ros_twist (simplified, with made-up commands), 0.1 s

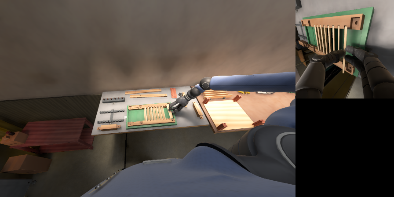R 547 -360 76, 7 57 -82, -14 -81 -57, 0, tips 0 -12 176, 15 10 178, -15 10 177. Base. Head -15 50. Camera 130 -30 836, 61 -16 -77, -26 -97 0

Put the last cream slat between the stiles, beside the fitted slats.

twist: {linear: {x: -0.001, y: 0.000, z: -0.006}, angular: {x: 0.05, y: -0.01, z: 0.00}}
gripper: {position: 0.000}
thumb: {thumb_x: 0.000, thumb_y: 0.000, thumb_z: 0.000}
index: {index_x: 0.000, index_y: 0.000, index_z: 0.000}
middle: {middle_x: 0.000, middle_y: 0.000, middle_z: 0.000}
cmd_vel: {linear: {x: 0.000, y: 0.000}, angular: {z: -0.01}}
head: {pan: 0.00, tilt: 0.00}
